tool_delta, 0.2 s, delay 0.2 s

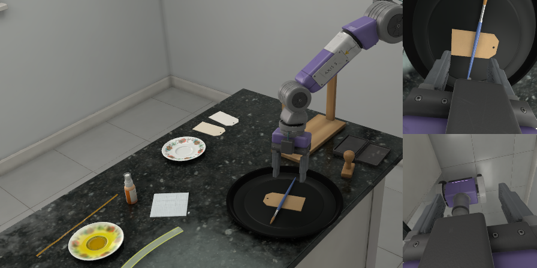R 617 777 1919, 0 100 0, 68 0 73, 94. L 167 850 1170, -8 98 -16, -91 0 42, 64. Camera 940, -4 51 86, 100 9 0

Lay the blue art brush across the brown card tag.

R500500500 L485473449501499500530
